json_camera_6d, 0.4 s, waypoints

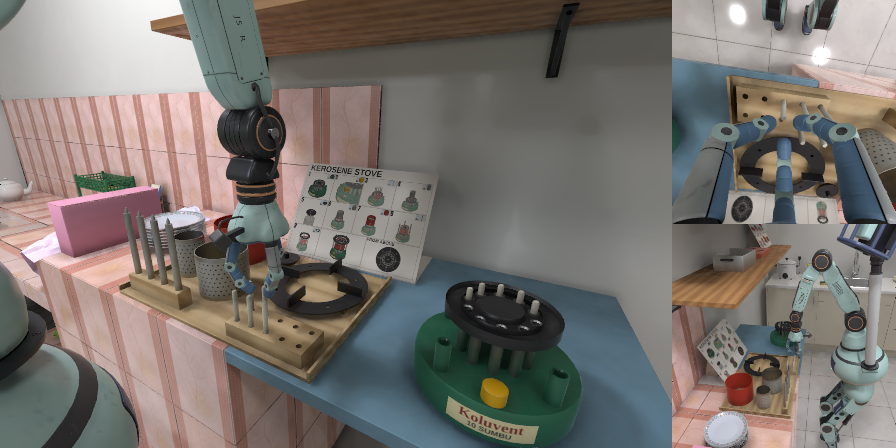R -125 104 541, -1 95 32, -63 -25 74, 24, tips 0 -19 147, 18 10 146, -18 10 146. Base. Camera 406, 1 -95 -32
{"arm": {"position": [-0.125, 0.104, 0.541], "rotation": [-0.778, 0.192, -0.598, -0.628, -0.255, 0.735], "gripper": 0.024, "thumb": [0.000, -0.019, 0.147], "index": [0.018, 0.010, 0.146], "middle": [-0.018, 0.010, 0.146]}, "base": [0.000, 0.000, 0.000]}

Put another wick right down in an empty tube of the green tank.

{"arm": {"position": [-0.125, 0.137, 0.552], "rotation": [-0.778, 0.194, -0.597, -0.628, -0.255, 0.735], "gripper": 0.009, "thumb": [0.000, -0.010, 0.147], "index": [0.012, 0.006, 0.147], "middle": [-0.012, 0.006, 0.146]}, "base": [0.000, 0.000, 0.000]}
